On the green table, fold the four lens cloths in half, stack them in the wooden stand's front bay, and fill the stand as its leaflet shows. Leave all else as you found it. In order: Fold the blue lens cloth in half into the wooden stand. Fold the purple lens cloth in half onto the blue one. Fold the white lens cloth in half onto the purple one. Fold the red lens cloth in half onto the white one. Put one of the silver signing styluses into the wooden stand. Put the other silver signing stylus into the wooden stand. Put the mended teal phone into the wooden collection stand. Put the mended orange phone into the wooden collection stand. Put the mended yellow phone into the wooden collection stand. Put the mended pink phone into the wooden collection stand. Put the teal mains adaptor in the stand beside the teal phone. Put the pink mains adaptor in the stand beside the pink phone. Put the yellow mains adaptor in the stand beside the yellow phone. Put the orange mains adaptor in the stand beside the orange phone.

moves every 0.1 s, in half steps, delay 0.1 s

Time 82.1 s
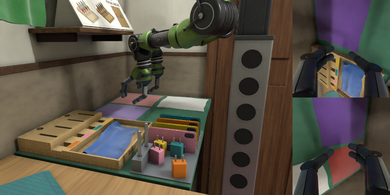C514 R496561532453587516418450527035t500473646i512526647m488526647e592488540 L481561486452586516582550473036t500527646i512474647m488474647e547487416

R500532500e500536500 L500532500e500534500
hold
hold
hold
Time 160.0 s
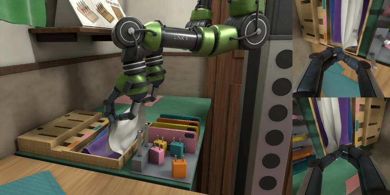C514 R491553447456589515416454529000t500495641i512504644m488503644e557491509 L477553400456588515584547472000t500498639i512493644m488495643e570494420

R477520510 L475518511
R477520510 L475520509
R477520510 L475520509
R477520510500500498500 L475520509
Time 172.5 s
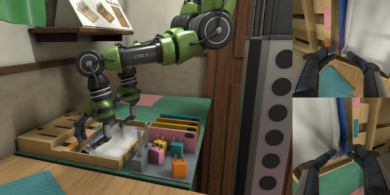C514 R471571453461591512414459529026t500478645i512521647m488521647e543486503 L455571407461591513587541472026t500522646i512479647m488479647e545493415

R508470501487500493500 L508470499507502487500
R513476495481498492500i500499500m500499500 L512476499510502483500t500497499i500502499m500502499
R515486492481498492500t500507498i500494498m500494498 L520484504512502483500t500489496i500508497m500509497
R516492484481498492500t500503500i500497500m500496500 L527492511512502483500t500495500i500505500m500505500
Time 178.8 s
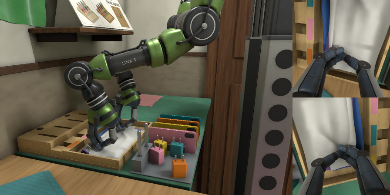C514 R476578448477596485408484535000t500499642i512501645m488499645e538484505 L463578411487595527594520473000t500500642i512499645m488500645e534490413

R489500507 L491498507
R489502507 L489498507
R489500507 L489498505
R489500507 L489498505
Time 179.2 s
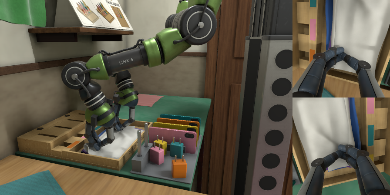C514 R474578449477596485408483535000t500499642i512501645m488499645e536483504 L462578412487595527594520473000t500500642i512499645m488500645e532489413

R489500507 L491498505
R491500507 L491496505
L494498503
R498500504
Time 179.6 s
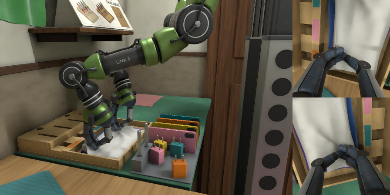C514 R472578449477596485408483535000t500499642i512501645m488499644e534483504 L460578413487595527594520473000t500500642i512499645m488500645e530489413

L500498502
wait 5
L502500502
R502498502
R500498504 L498498504
R497500506 L495498506
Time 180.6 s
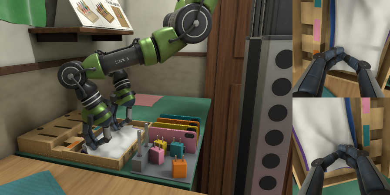C514 R471578450477596485408483535000t500499642i512501645m488499644e534482504 L459578413487595527594520473000t500500642i512499645m488500645e530489413

R493500507 L493498505
R493498507 L493498507
R491498507 L493498507
R491498507 L493498507
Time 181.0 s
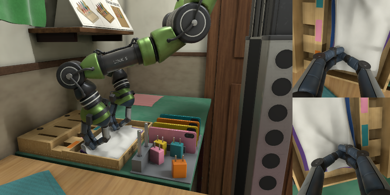C514 R470578450477596485408484535000t500499642i512501645m488499644e533482504 L458578414487595527594520473000t500500642i512499645m488500645e528488413

R491498507 L493496507
R493498507 L491496507
R493498507 L491496507
R493498507 L491498507
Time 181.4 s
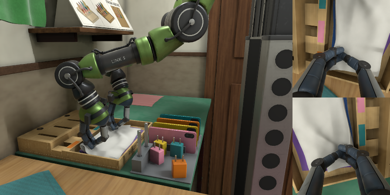C514 R469578451477596485408484535000t500499642i512501645m488499644e532481504 L457578414487595527594520473000t500500642i512499645m488500645e527487413

R493498507 L493498507
R493498507 L495498508
R495498508 L497496506
hold
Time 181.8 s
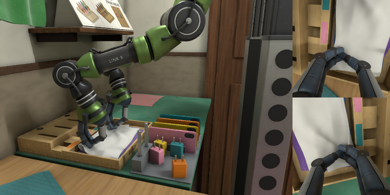C514 R467578452477596485408483535000t500499642i512501645m488499644e531481504 L455578415487595527594520473000t500500642i512499645m488500645e525487414

L500498502
hold
hold
hold
R502496500 L502494502
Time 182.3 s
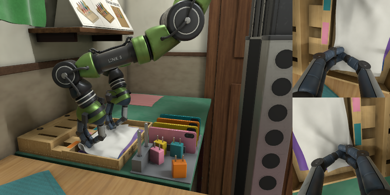C514 R467578453477596485408483535000t500499642i512501645m488499644e531481504 L455578416487595527594520473000t500500642i512499645m488500645e525487414

R504490500t500516490i500486492m500486492 L502488500
R506484501t500516491 L504482500
R508478501t500516490 L506478501
R508474501500500502500t500511494i500491495m500491495 L510478501
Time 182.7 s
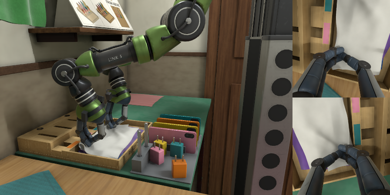C514 R467577452477596485408483535000t500499642i512501645m488499645e532482504 L455576415487595527594520473000t500500642i512499645m488500645e526487414

R508472503t500499500i500501499m500502499 L516480502
R511476509503500506500t500487504i500512502m500514502 L524484503502500502500
R512476517507502511500t500491504i500508502m500509502 L535488508504498502500
R515478526510504515500t500484503i500514502m500516502 L547492513506498503500t500487492i500511494m500512494
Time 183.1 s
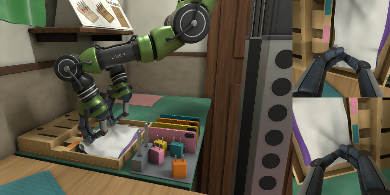C514 R468573453474596487408480535000t500491645i512508646m488508646e537485507 L458573416487595528594521473000t500500642i512499645m488500645e531489414

R517480530512504517500t500495501i500505501m500506501 L555492516506498505500t500493496i500506497m500507497
R517486532512504519500t500489500i500511500m500511500 L556494518t500499499i500501499m500502499
R515490532514504522500t500497500i500503500m500503500 L556496520t500505502i500497501m500497501
R515492530514504524500t500490500i500510500m500510500 L554498520
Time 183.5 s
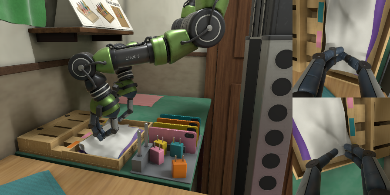C514 R471570458465593494412469535019t500481646i512517647m488518647e546489511 L466572418484594530594523475000t500503643i512497645m488498646e542492415

R513494528516504524500t500497500i500503500m500503500 L554500520t500503501i500498501
R511496525516504524500t500492500i500509500m500509500 L554500518500500498500
R509496525516504524500t500498500i500503500m500503500 L552500518
R510498521512504519500t500494500i500506500m500506500 L547502515500502498500
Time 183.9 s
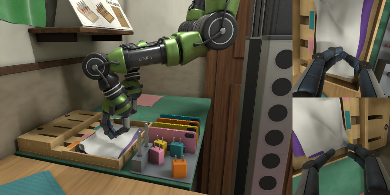C514 R472569463453588503417455534033t500474646i512524647m488525647e554491514 L475572421485594530594523475000t500504643i512496646m488497646e550493416

R508500517509502513500 L539504512500502498500
R505506511t500497500 L529508509498502496500
R503514506502500504500 L519510506
R504516504 L512512503498500496500
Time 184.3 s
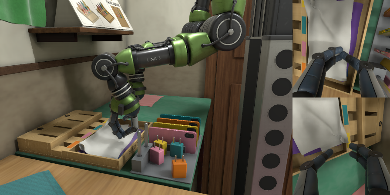C514 R473570465448585506421449533039t500471646i512527647m488528647e556492515 L480573423487595529594521474000t500504643i512496646m488497646e554494417

R504514504 L508512501498500496500
R504508502
Li500501500
hold
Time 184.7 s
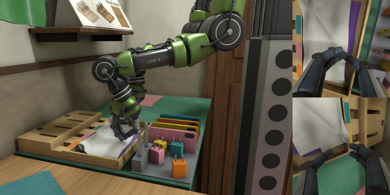C514 R473572465447585506421448533040t500471646i512528647m488528647e556492515 L481575423489595529595519474000t500504643i512495646m488497646e553494417

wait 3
R500500500 L502500500
R500502500 L502502500m500499500
R502504500498500500500 L502504498
R502508498 L500504498
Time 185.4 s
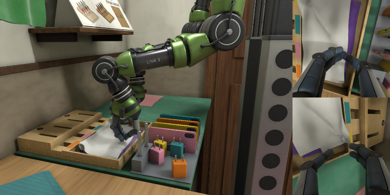C514 R473572465447585506421449533040t500471646i512528647m488528647e556492515 L481576422489595529595519474000t500505643i512496646m488497646e553494417

R502510498496500500500 L500506496500502498500
R502510498496500502500 L500508496
R502510498496502502500 L502508496
R502510498 L502508496
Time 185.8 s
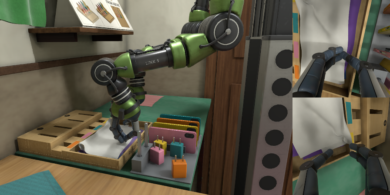C514 R473574464447585504421449534040t500471646i512528647m488528647e556492515 L481577422490595529594518473000t500505643i512496646m488496646e552494417

R502508498 Li500501499
R502504498498500500500 L502504498498500500500
Li500501500
R502500500 Lm500501500
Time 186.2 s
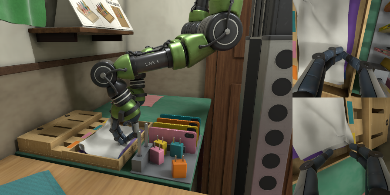C514 R473575464447585504421449535039t500471646i512528647m488528647e556492515 L481578421490595528595518473000t500505643i512496646m488496646e551494417

L502500500500500500500t500491496i500508497m500508497
Lt500482490i500515492m500515492
L502498500t500478486i500518489m500519489
Lt500480487i500517490
Lt500482489
